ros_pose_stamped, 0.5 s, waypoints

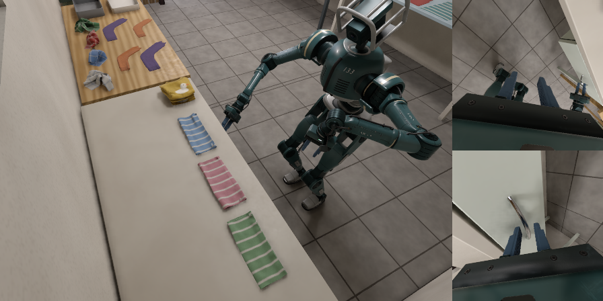R 598 -227 765, 79 38 -49, -53 0 -85, 26. L 426 258 1005, 12 -17 -98, 56 -80 21, 43. Base. Camera 1069 756 1879, -29 -57 -77, -90 43 1
right_pose: {position: {x: 0.5981, y: -0.2270, z: 0.7650}, orientation: {x: -0.673, y: 0.540, z: -0.217, w: 0.457}}
right_gripper: {position: 0.0262}
left_pose: {position: {x: 0.4256, y: 0.2579, z: 1.0047}, orientation: {x: 0.948, y: 0.300, z: 0.032, w: 0.100}}
left_gripper: {position: 0.0426}
base: {forward: 0.0000, left: 0.0000, turn_left: 0.000}

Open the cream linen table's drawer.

right_pose: {position: {x: 0.5993, y: -0.2253, z: 0.7632}, orientation: {x: -0.673, y: 0.540, z: -0.217, w: 0.457}}
right_gripper: {position: 0.0000}
left_pose: {position: {x: 0.4253, y: 0.2580, z: 1.0047}, orientation: {x: 0.948, y: 0.300, z: 0.032, w: 0.099}}
base: {forward: 0.0003, left: 0.0002, turn_left: 0.000}
